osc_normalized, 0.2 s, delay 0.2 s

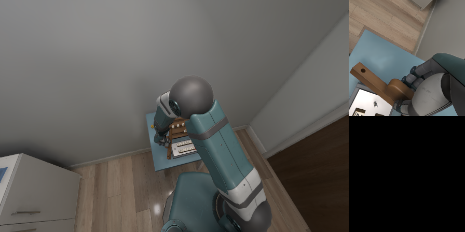R 324 314 105, 17 -52 -84, -11 83 -54, 12, tips 15 34 124, 24 61 125, 7 61 125. Base. Head 14 56. Camera 8 191 899, 54 14 -83, 25 -97 0

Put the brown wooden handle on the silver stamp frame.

[0.042, -0.124, 0.001, 0.148, -0.045, -0.344, 1.00, 0.000, 0.000, 0.000, 0.000, 0.000, 0.000, 0.000, 0.000, 0.000, 0.000, 0.000, 0.000, 0.000, 0.000]
